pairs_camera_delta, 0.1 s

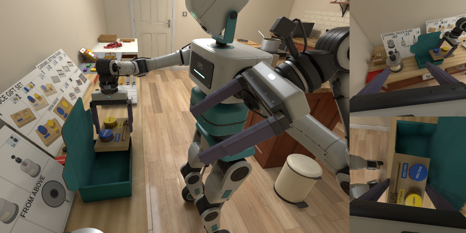R -253 56 782, -1 92 40, -99 4 -11, 123. L 52 27 364, -80 50 32, -4 -58 81, 128. Base. Camera 1450, 4 -84 -54

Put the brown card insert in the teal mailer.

R: position x=+7 y=+27 z=-42 rotation rx=-0.6 ry=-1.7 rz=-0.2 grip=-10 | L: position x=+0 y=+0 z=+0 rotation rx=+0.1 ry=+0.0 rz=+0.1 | base forward=+0 left=+0 turn_left=+0.0
